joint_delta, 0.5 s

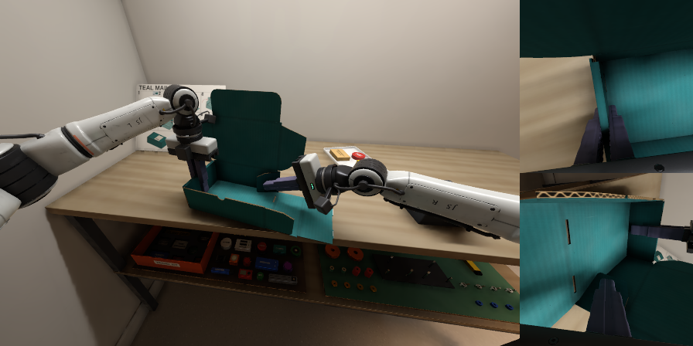R joints 86 35 -91 97 -89 26 -95, 568 62 46, 38 80 -48, 20 43 88, 0. L joints 93 41 -79 77 -91 103 -152, 545 268 25, 1 0 -100, -15 -99 0, 9. Torso joints 196. Base. Head 10 34. Camera 157 16 364, 82 15 -55, 18 -98 0

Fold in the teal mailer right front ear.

R509673542626660634324502 L499501500500501500499491 T497 B500500500
